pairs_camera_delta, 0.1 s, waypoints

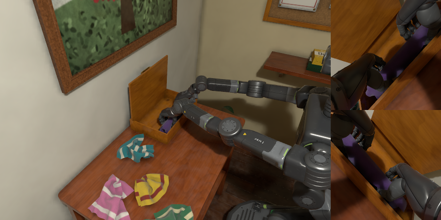R 99 -8 1509, -1 78 63, -97 -15 17, 34, tips 23 18 125, 20 70 126, 4 65 127, -13 60 122, -28 61 109. L 22 75 1406, -2 78 63, 68 47 -56, 34, tips 17 -19 124, 21 -71 126, 3 -66 127, -13 -63 122, -28 -62 109. Camera 982, 0 -78 -62

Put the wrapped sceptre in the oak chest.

R: position x=+0 y=-1 z=-1 rotation rx=-0.1 ry=-0.5 rz=+0.4 grip=+10 thumb thumb_x=-9 thumb_y=-1 thumb_z=-1 index index_x=+1 index_y=+7 index_z=-1 middle middle_x=+0 middle_y=+13 middle_z=-2 ring ring_x=+1 ring_y=+16 ring_z=+0 little little_x=+0 little_y=+15 little_z=+0 | L: position x=+1 y=-1 z=+0 rotation rx=-0.1 ry=+0.0 rz=+0.1 grip=+9 thumb thumb_x=-3 thumb_y=+2 thumb_z=+0 index index_x=+0 index_y=-6 index_z=-1 middle middle_x=+1 middle_y=-11 middle_z=-2 ring ring_x=+0 ring_y=-14 ring_z=+0 little little_x=+0 little_y=-17 little_z=+0
